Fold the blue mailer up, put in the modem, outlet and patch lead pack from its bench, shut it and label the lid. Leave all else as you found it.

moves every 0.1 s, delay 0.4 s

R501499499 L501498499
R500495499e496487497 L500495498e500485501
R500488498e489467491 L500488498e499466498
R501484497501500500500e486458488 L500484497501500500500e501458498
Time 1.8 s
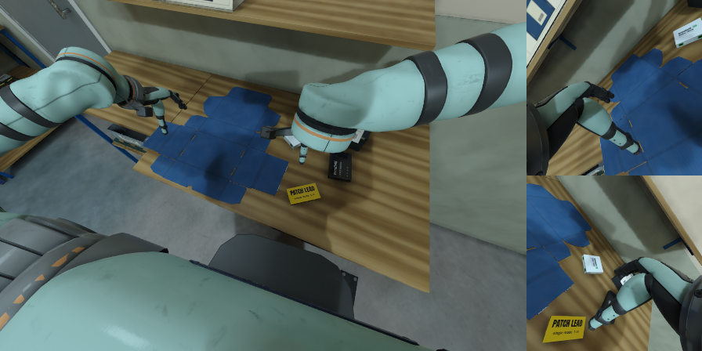C563 R522585314500600500530500595081t513490603i518589604m503590605e586518282 L434590343500600500470500405081t513510603i518411604m503410605e371552273 E517555

R501486498e486464490 L500486497e502463500
Re489477494 L500493498500500500500e503476501
R501500500499500500500 L501499500e502489502
Le501500502
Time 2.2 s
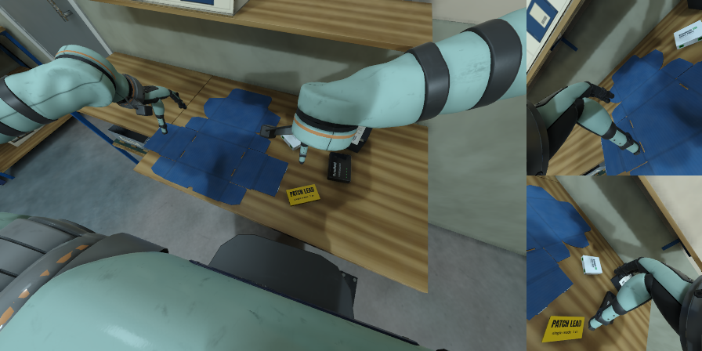C562 R523585316500600500530500595081t513490603i518589604m503590605e583510280 L435589344500600500470500405081t513510603i518411604m503410605e371544273 E517555

hold
hold
hold
B498504499
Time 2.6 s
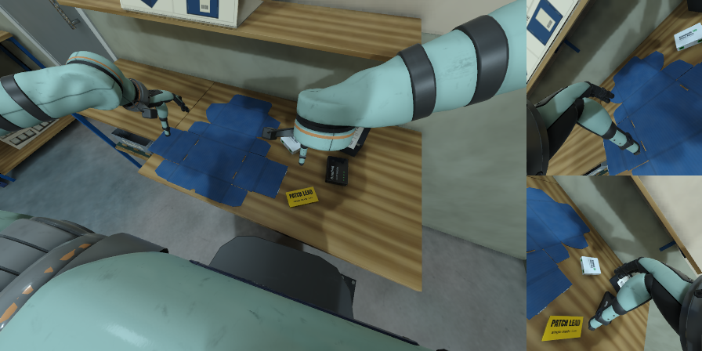C562 R524586317500600500531500595081t513490603i518589604m503590605e580506280 L435591346500600500469500405081t513510603i518411604m503410605e372539275 E517555

B496512498
B493521497
R496498499 B489530496
B486538495
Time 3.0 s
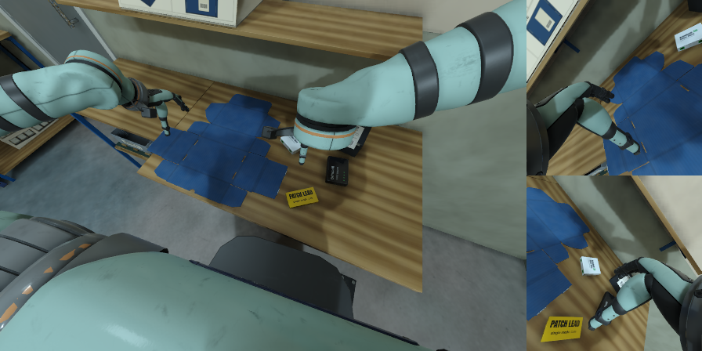C562 R523586317500600500530500595081t513490603i518589604m503590605e579506279 L435590346500600500469500405081t513510603i518411604m503410605e371540275 E517555

B484545494
B481551494
B480556493
B479560492
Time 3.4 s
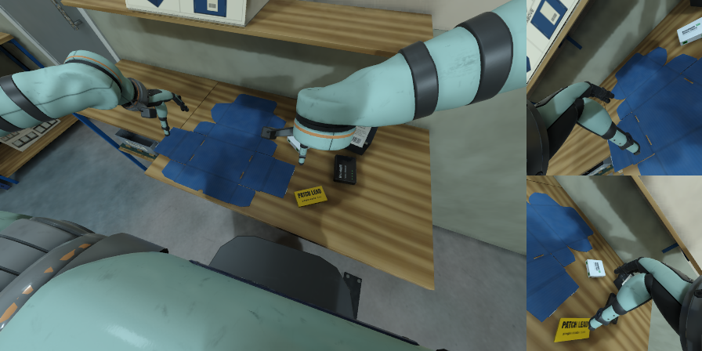C562 R523586317500600500530500595081t513490603i518589604m503590605e579506279 L435590346500600500470500405081t513510603i518411604m503410605e371540274 E517555

B478562491
B477563491
B477564492
B478562492
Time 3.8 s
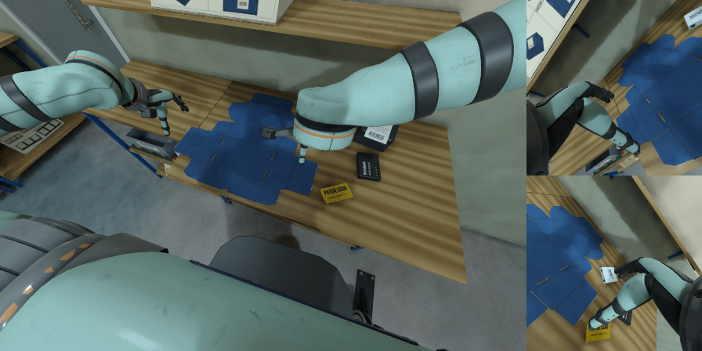C562 R523586317500600500530500595081t513490603i518589604m503590605e580506280 L435590346500600500469500405081t513510603i518411604m503410605e371540275 E517555

B479559492
B480555493
B482549493
B485543494
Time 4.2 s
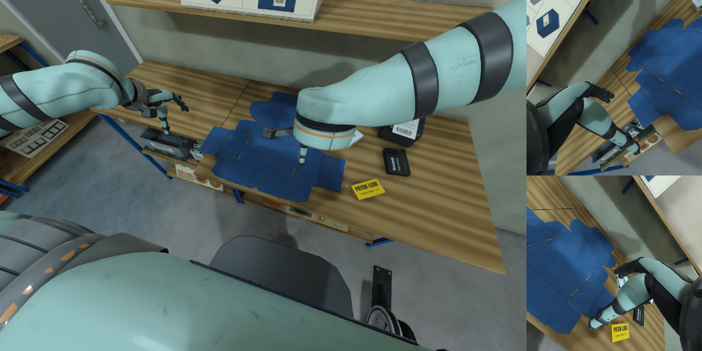C562 R524586317500600500530500595081t513490603i518589604m503590605e581506280 L436591346500600500469500405081t513510603i518411604m503410605e373540275 E517555

B487535495
B490527496
B493519498
B497509499
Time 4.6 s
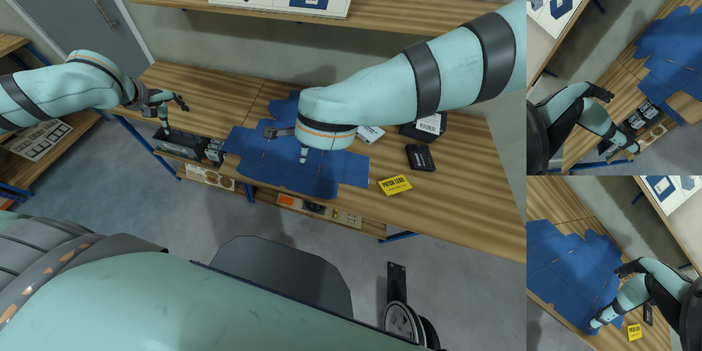C562 R524586317501600500531500595081t513490603i518589604m503590605e582506279 L436591346500600500469500405081t513510603i518411604m503410605e374539276 E517555

hold
hold
hold
hold
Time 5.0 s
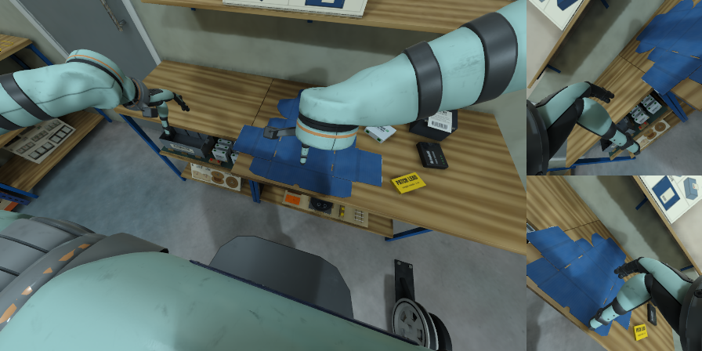C562 R525586317501600500531500595081t513490603i518589604m503590605e583506279 L436591346500600500469500405081t513510603i518411604m503410605e374539276 E517555

hold
hold
hold
hold
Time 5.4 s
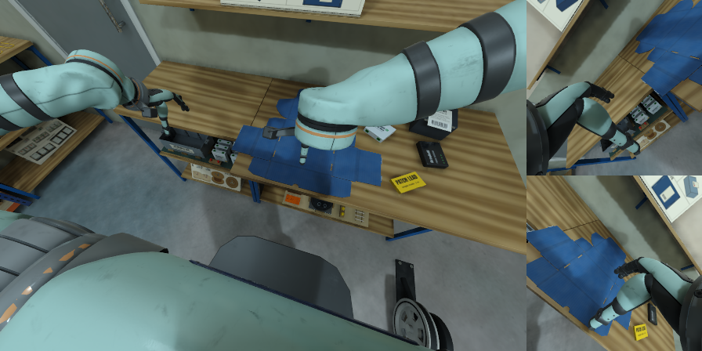C562 R523586317500600500530500595081t513490603i518589604m503590605e580506279 L435590346500600500469500405081t513510603i518411604m503410605e371540275 E517555

E497499
E481492
E459483
E444476
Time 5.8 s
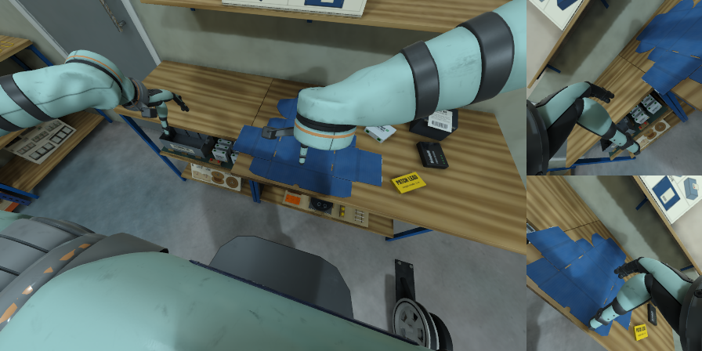C562 R524586317500600500530500595081t513490603i518589604m503590605e581506279 L436591346500600500469500405081t513510603i518411604m503410605e372540275 E517555

E450479
hold
hold
hold
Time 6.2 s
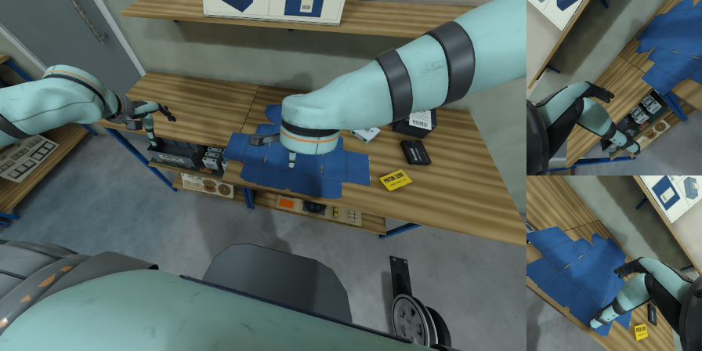C559 R512587318500600500517500598081t513490603i518589604m503590605e573507289 L421591335500600500483500402081t513510603i518411604m503410605e368541257 E509552

hold
hold
hold
hold
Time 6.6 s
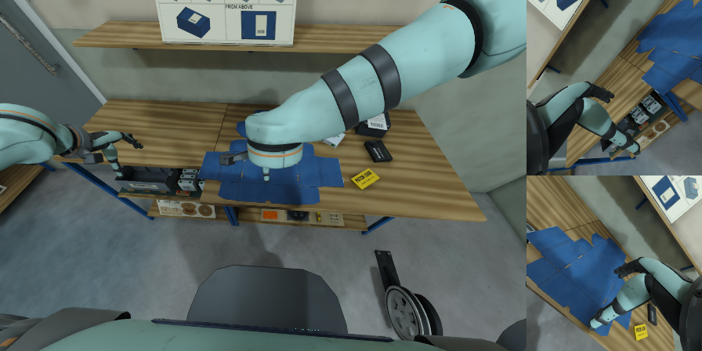C556 R502588319500600500507500600081t513490603i518589604m503590605e567508296 L410592326500600500493500400081t513510603i518411604m503410605e366541242 E503549

R500499498
R497501497497501503500
R490504494493504507500
R483507490488507512500e500517508
R475510485483511517500e502524511
R468508482478514522500e504533513
R461504480472518526500e506538513
